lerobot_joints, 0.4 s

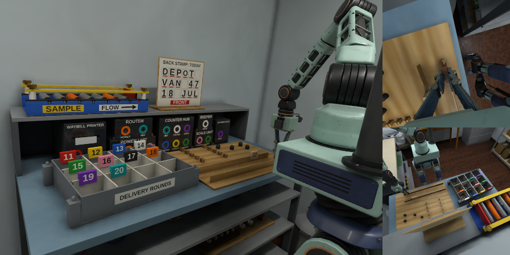R joints 67 46 31 113 -44 33 -96, 357 -300 835, -1 -1 -100, -100 1 1, 11. Torso joints 392. Base. Camera -208 680 1171, 76 -61 -23, -61 -79 9
{"j1.pos": 67.4, "j2.pos": 46.0, "j3.pos": 30.9, "j4.pos": 113.3, "j5.pos": -43.7, "j6.pos": 33.1, "j7.pos": -95.5, "grip.pos": 8, "t1.pos": 391.8, "forward.pos": 0.0, "left.pos": 0.0, "turn_left.pos": 0.0}

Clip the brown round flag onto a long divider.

{"j1.pos": 71.8, "j2.pos": 39.0, "j3.pos": 37.0, "j4.pos": 114.3, "j5.pos": -37.6, "j6.pos": 39.2, "j7.pos": -100.1, "grip.pos": 0, "t1.pos": 391.8, "forward.pos": 0.0, "left.pos": 0.1, "turn_left.pos": 0.0}
